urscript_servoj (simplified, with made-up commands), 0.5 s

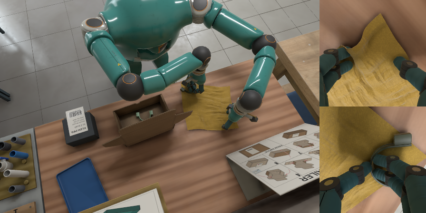R joints 134 23 -82 102 -88 84 88, 385 125 802, 14 1 -99, -93 -35 -13, 0, tips 0 -9 145, 12 8 146, -12 7 146. L joints 102 63 -55 91 -94 100 0, 575 214 797, -1 1 -100, 64 -77 -1, 61, tips 0 40 146, 12 -38 147, -12 -38 147. Torso joints 305. Base. Camera 715 -179 1646, -33 13 -93, 33 94 1
right: servoj([2.3332, 0.3936, -1.4344, 1.7748, -1.5336, 1.4697, 1.5273])
right: rq_move(255)
right: set_thumb([0.000, -0.009, 0.145])
right: set_index([0.012, 0.008, 0.146])
right: set_middle([-0.012, 0.007, 0.146])
left: servoj([1.7853, 1.0983, -0.9642, 1.5806, -1.6327, 1.7457, -0.0075])
left: rq_move(133)
left: set_thumb([0.000, 0.040, 0.146])
left: set_index([0.012, -0.038, 0.147])
left: set_middle([-0.012, -0.038, 0.147])
set_torso([0.305])
set_base([0.000, 0.000, 0.0000])

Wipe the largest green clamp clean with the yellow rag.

right: servoj([2.3391, 0.3764, -1.4214, 1.6024, -1.5099, 1.4935, 1.3725])
right: set_thumb([0.000, 0.012, 0.134])
right: set_index([0.012, -0.008, 0.138])
right: set_middle([-0.012, -0.009, 0.138])
left: servoj([1.7596, 1.1056, -0.9645, 1.5860, -1.6401, 1.7140, -0.0165])
left: rq_move(127)
left: set_thumb([0.000, 0.040, 0.145])
left: set_index([0.012, -0.040, 0.148])
left: set_middle([-0.012, -0.040, 0.148])
set_base([0.000, 0.000, 0.0001])
